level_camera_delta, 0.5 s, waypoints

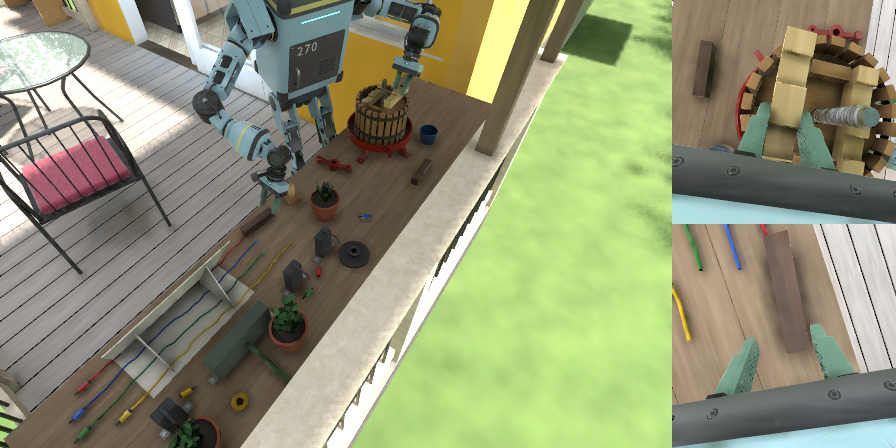R -255 1095 965, -27 91 -31, -74 1 67, 56. L 259 880 1404, -29 87 -40, -81 0 58, 30. Base. Camera 1168, 0 78 63, 100 0 0

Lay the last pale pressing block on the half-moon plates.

R487528499500501500500 L491528507499499501470 B500500500
